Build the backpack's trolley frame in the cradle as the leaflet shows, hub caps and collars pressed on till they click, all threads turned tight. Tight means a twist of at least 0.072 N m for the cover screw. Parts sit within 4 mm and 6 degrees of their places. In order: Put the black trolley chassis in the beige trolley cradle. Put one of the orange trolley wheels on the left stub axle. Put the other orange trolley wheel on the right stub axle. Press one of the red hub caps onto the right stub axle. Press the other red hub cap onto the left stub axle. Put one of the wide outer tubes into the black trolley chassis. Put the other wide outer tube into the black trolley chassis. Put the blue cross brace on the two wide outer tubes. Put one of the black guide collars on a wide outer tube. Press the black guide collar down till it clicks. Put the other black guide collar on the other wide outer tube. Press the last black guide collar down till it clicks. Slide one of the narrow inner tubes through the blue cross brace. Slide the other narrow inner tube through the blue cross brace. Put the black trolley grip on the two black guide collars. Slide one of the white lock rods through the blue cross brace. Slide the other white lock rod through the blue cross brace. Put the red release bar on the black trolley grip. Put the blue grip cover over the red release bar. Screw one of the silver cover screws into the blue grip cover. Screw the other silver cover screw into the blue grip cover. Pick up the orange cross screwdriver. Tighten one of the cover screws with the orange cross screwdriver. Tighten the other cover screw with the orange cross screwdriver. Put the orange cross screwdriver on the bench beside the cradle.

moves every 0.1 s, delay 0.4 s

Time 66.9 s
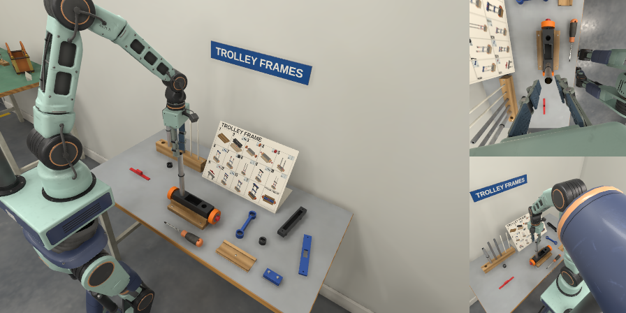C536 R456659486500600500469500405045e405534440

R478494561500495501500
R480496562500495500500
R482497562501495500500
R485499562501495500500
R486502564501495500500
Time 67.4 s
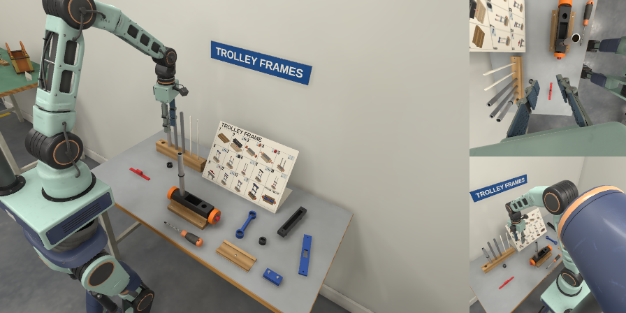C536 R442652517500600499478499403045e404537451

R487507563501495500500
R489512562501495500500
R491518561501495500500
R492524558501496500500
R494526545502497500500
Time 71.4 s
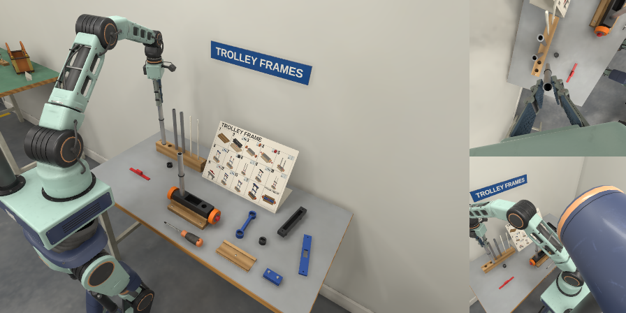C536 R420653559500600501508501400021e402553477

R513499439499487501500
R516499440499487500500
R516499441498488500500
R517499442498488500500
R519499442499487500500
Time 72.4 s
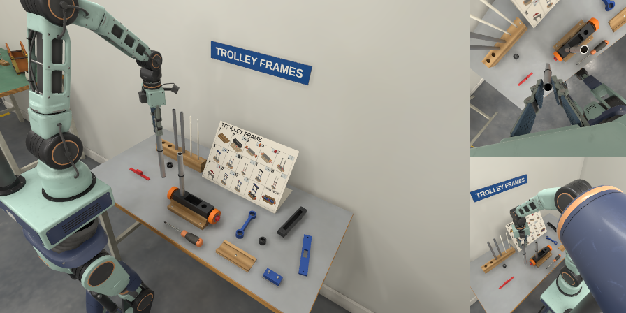C536 R437652494500600501554501416021e397531434

R547501464499487499500
R554503475499487499500
R558504487499488499500
R557505494499488499500
R544510498499491499500e535513509
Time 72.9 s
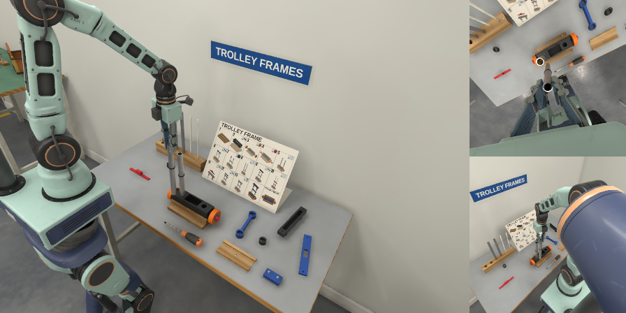C536 R457652469499600501573501431021e399530428

R527514499500496499500
R513509500
hold
hold
R500500501
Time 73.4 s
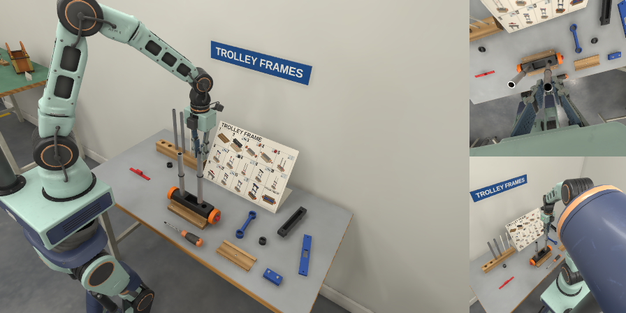C536 R482657465499600500583501445021e417536434

hold
R500503501
R499505501
R499508500
R500509500
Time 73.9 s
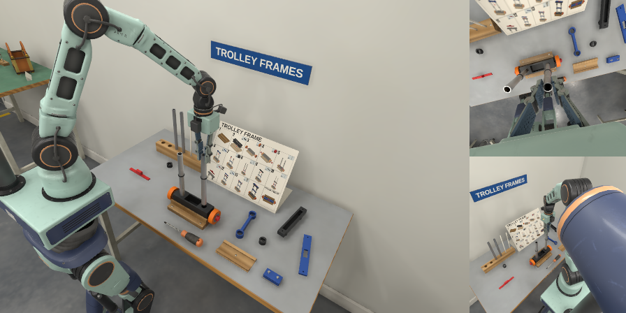C536 R483658466500600500583500445021e418537435

R500506500
hold
hold
R500500500
R500501500
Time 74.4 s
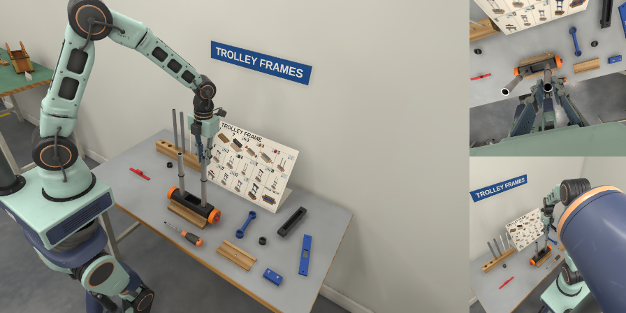C536 R483662466500600500583500445021e420538436

R500507500
R500513500
R500516500
R500515500
R500512500
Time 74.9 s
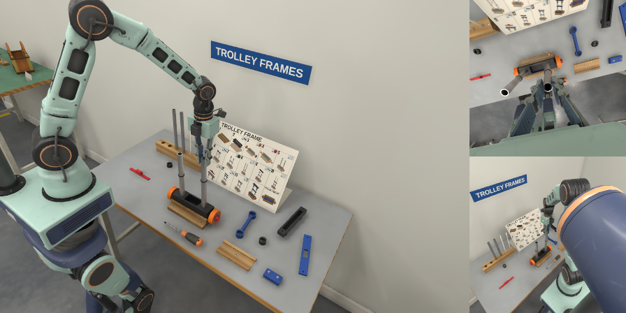C536 R483664466500600500583500445021e421538436

R500508500
R500504500
hold
hold
R500501500500500500515
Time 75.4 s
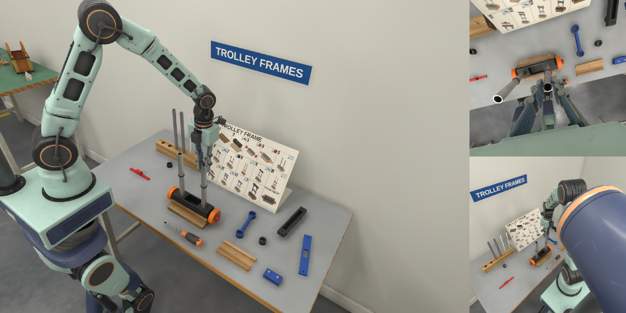C536 R483670466500600500583500445021e424540438

hold
hold
hold
hold
hold
hold
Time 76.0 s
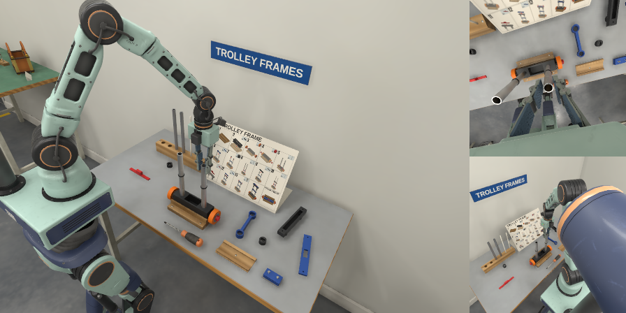C536 R483670466500600500583500445036e425540438

R500483500
R503468499
R521468495500499500500
R540481492
R547508489499499501500
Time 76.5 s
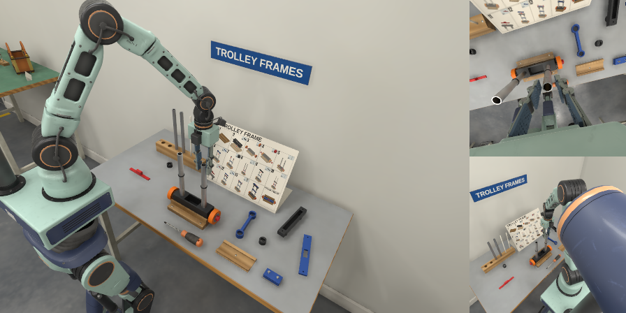C536 R483668466500600500583500445036e423539437

R542534487499498500500
R536550489500498499500
R531555491501498499500
R528557492500498499500
R527558493500498499500
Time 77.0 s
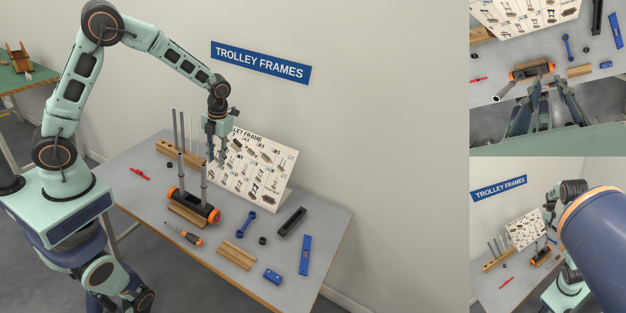C536 R499663463499600500584500446036e433545438

R526560494500498499500
R526560494500498499500
R526559493500498499500
R524557494500498499500
R518548495500498498500
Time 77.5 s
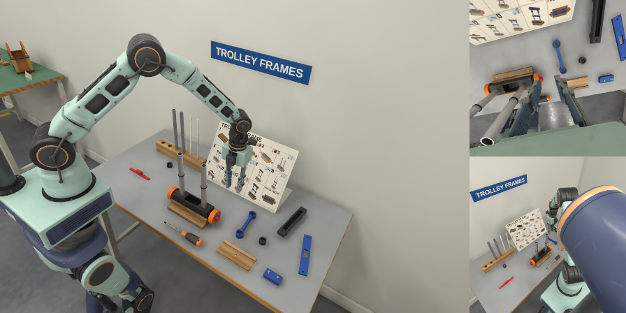C536 R515692459499600500586501449036e455567440

R512537497
R506521499
hold
hold
R500500500
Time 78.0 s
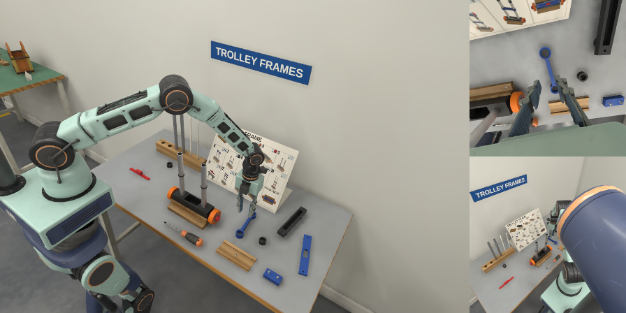C536 R527721456499600499588501453036e467591440

hold
hold
R500508500
R500517500
R500521500
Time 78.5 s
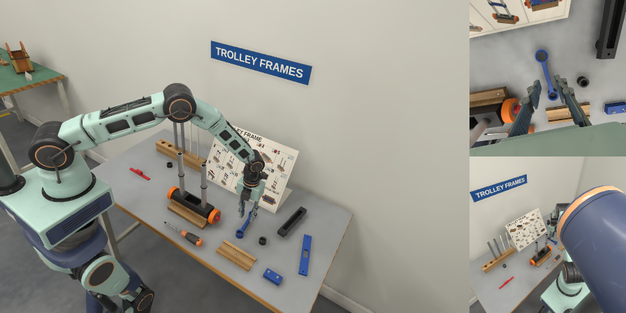C536 R528724456500600500588500453036e468593440

R500519500
R500514500
R500510500
R500507500
hold
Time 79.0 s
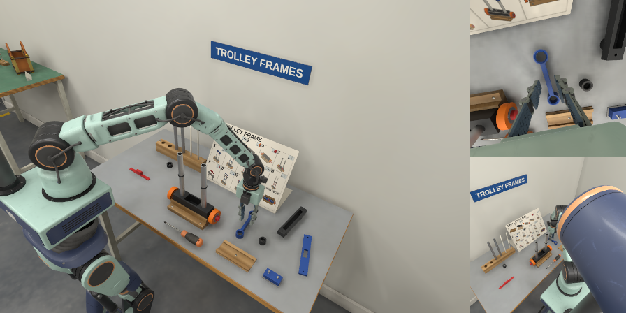C536 R528731456500600500588500453036e469599441

R500501500
R500500500500500500464
hold
hold
hold
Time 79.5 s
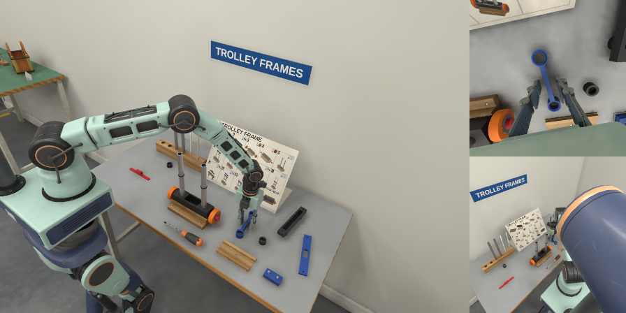C536 R528736456500600500588500453036e470602441

hold
hold
hold
hold
hold
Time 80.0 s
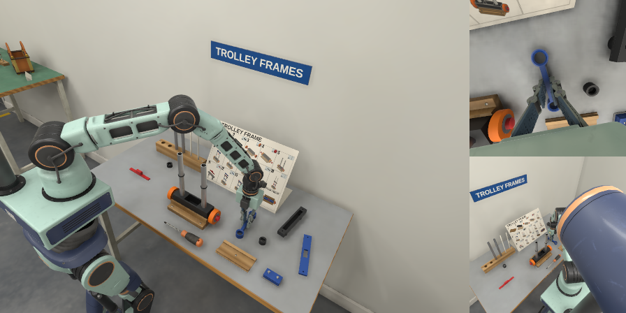C536 R528736456500600500588500453011e470602441

hold
R499484501
R496467503500498500500
R488454507500489500500
R479449512500480501500
R475446514500475501500
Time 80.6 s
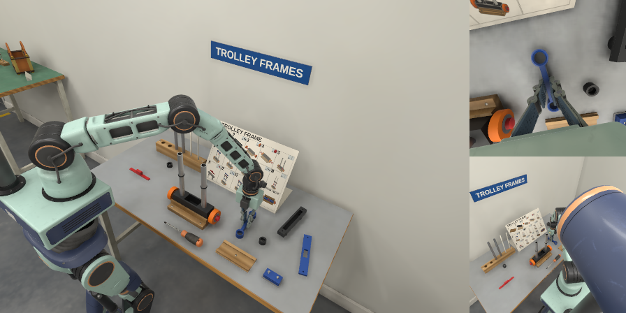C536 R528733456500600500588500453011e469599441

R473444516500473501500
R472445515499473501500
R472444516499472501500
R472446516500473501500
R472445516500473501500
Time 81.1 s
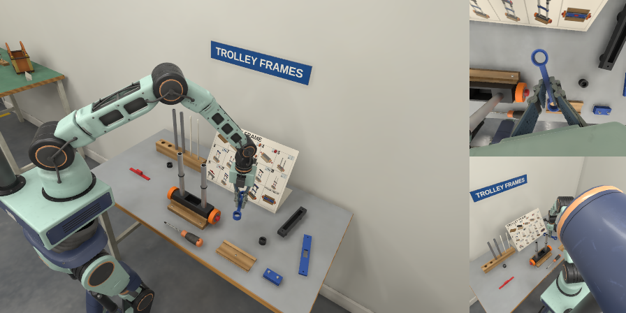C536 R518706462501600500599499486011e459573439

R470447515499473501500
R468448515499473501500
R465452514500473501500
R459456513500473501500
R450470510499473501500
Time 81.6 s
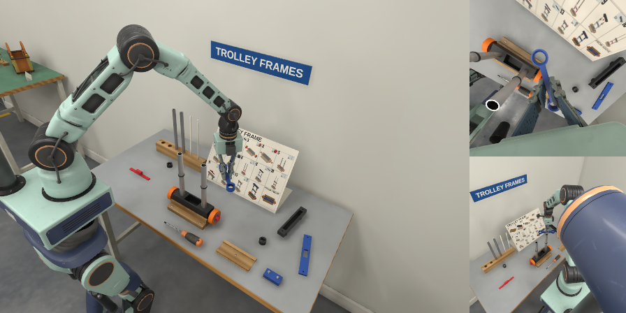C536 R501675470501600500593499537011e441550434

R447487506499474501500
R458505501500481501500
R473515498500489501500
R488513499
R497505500500499501500
